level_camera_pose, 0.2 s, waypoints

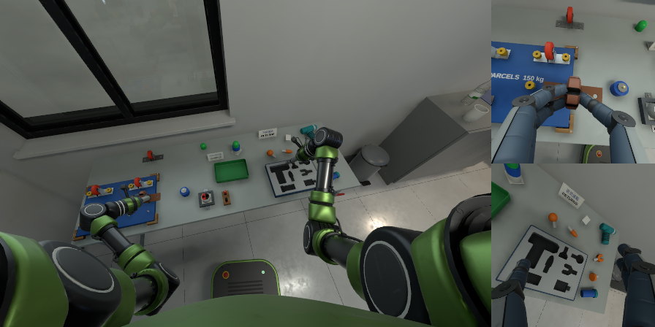R 258 718 534, 3 78 63, 66 -48 57, 126, tips 0 -75 146, 12 74 147, -12 74 147. L -494 819 337, -14 80 59, 98 1 22, 14, tips 0 15 145, 12 -16 147, -12 -17 146. Base. Camera 988, 0 84 54, 100 0 0
R564679384503578563566452557126t500500500i500500500m500500500 L376705334486580559598501522014t500500500i500500500m500500500 B500500500

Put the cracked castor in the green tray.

L392705343487579559598500521000t500480491i500518493m500515494
